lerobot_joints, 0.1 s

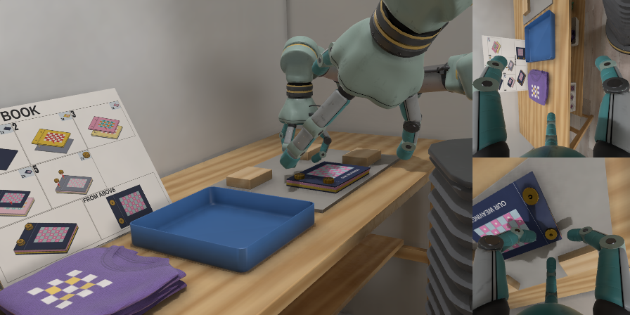R joints 69 59 -56 107 -150 138 166, 463 -356 72, 3 -1 -100, 100 10 2, 57, tips 0 -35 139, 32 18 141, -32 19 141. L joints 139 -9 112 116 20 133 33, 405 289 283, 33 -66 -68, -91 -2 -41, 142, tips 0 82 147, 71 -41 147, -71 -41 147. Torso joints 258. Base. Camera 441 946 411, 13 -96 -24, -99 -12 -5
{"right_j1.pos": 69.3, "right_j2.pos": 58.6, "right_j3.pos": -55.6, "right_j4.pos": 107.4, "right_j5.pos": -150.3, "right_j6.pos": 138.5, "right_j7.pos": 165.8, "right_grip.pos": 40, "right_thumb_x.pos": 0.0, "right_thumb_y.pos": -34.9, "right_thumb_z.pos": 138.8, "right_index_x.pos": 32.1, "right_index_y.pos": 18.0, "right_index_z.pos": 140.6, "right_middle_x.pos": -32.4, "right_middle_y.pos": 18.9, "right_middle_z.pos": 140.7, "left_j1.pos": 139.1, "left_j2.pos": -8.6, "left_j3.pos": 111.6, "left_j4.pos": 116.1, "left_j5.pos": 19.6, "left_j6.pos": 133.5, "left_j7.pos": 33.3, "left_grip.pos": 100, "left_thumb_x.pos": 0.0, "left_thumb_y.pos": 82.0, "left_thumb_z.pos": 146.6, "left_index_x.pos": 71.1, "left_index_y.pos": -41.1, "left_index_z.pos": 146.5, "left_middle_x.pos": -71.1, "left_middle_y.pos": -41.1, "left_middle_z.pos": 146.5, "t1.pos": 258.0, "forward.pos": 0.0, "left.pos": 0.0, "turn_left.pos": 0.0}

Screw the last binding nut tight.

{"right_j1.pos": 74.9, "right_j2.pos": 62.1, "right_j3.pos": -57.6, "right_j4.pos": 120.6, "right_j5.pos": -154.0, "right_j6.pos": 138.3, "right_j7.pos": 162.2, "right_grip.pos": 75, "right_thumb_x.pos": 0.0, "right_thumb_y.pos": -63.4, "right_thumb_z.pos": 146.2, "right_index_x.pos": 56.6, "right_index_y.pos": 32.5, "right_index_z.pos": 146.2, "right_middle_x.pos": -56.9, "right_middle_y.pos": 33.0, "right_middle_z.pos": 146.4, "left_j1.pos": 139.1, "left_j2.pos": -8.6, "left_j3.pos": 111.6, "left_j4.pos": 116.1, "left_j5.pos": 19.6, "left_j6.pos": 133.5, "left_j7.pos": 33.3, "left_grip.pos": 100, "left_thumb_x.pos": 0.0, "left_thumb_y.pos": 82.0, "left_thumb_z.pos": 146.6, "left_index_x.pos": 71.1, "left_index_y.pos": -41.1, "left_index_z.pos": 146.5, "left_middle_x.pos": -71.1, "left_middle_y.pos": -41.1, "left_middle_z.pos": 146.5, "t1.pos": 258.0, "forward.pos": 0.1, "left.pos": 0.0, "turn_left.pos": 0.0}
